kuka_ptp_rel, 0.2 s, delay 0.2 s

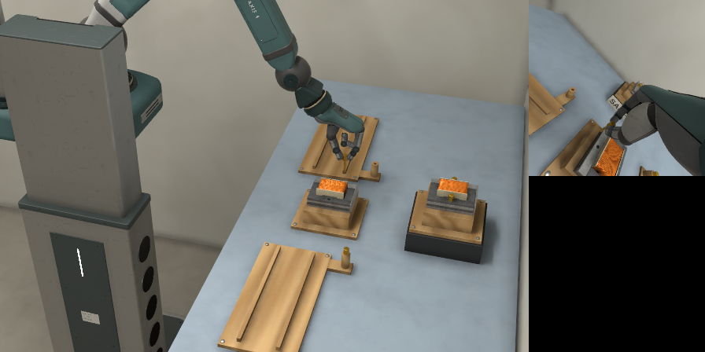R joints 83 35 118 -12 0, 145 -533 136, 1 -3 -100, 13 -99 4, 1, tips 15 35 124, 16 56 125, 6 45 63. Torso joints 739. Base. Camera -1288 -791 1082, 78 25 -57, 30 -95 0

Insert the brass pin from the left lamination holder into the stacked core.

PTP_REL {A1 0.26, A2 0.50, A3 0.17, A4 -0.69, A5 0.05}
GRIP(0.4)
